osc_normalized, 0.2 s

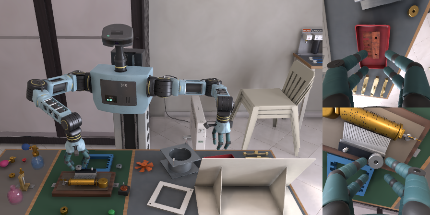R 495 -87 883, 0 0 -100, 49 -87 0, 33, tips 19 -24 131, 19 25 131, -19 24 131, -19 -24 131. L 275 551 920, 0 0 -100, -94 -35 0, 31, tips 19 23 131, 19 -24 131, -19 -23 131, -19 23 131. Base. Camera 1536 478 1733, -88 -15 -45, -17 99 0

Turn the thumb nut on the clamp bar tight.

[0.037, -0.032, 0.002, 0.002, 0.000, 0.679, 0.41, 0.000, 0.000, 0.000, 0.000, 0.000, 0.000, 0.000, 0.000, 0.000, 0.000, 0.000, 0.000, 0.000, 0.000, 0.000, 0.000, 0.000, 0.000, 0.45, 0.000, 0.000, 0.000, 0.000, 0.000, 0.000, 0.000, 0.000, 0.000, 0.000, 0.000, 0.000, 0.000, 0.000, 0.000]
